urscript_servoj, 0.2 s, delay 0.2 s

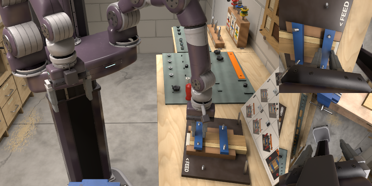R joints -11 -4 23 124 0 37 11, 321 -139 1162, 0 0 -100, 0 -100 0, 94. L joints 11 50 23 93 -2 14 127, 439 266 921, 0 1 -100, -69 -72 -1, 27. Torso joints 861. Base. Camera 1030 -325 1630, -73 43 -54, 53 85 -4
servoj([-0.1891, -0.0616, 0.3932, 2.1682, -0.0012, 0.6422, 0.1901]) # right
rq_move(0) # right
servoj([0.1964, 0.8722, 0.4037, 1.6163, -0.0370, 0.2436, 2.2193]) # left
rq_move(181) # left
set_torso([0.861])
set_base([0.000, 0.000, 0.0000])

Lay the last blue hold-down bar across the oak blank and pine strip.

servoj([0.1977, 0.8783, 0.4031, 1.6106, -0.0369, 0.2438, 2.2177]) # left
rq_move(208) # left
set_base([0.000, 0.000, -0.0002])
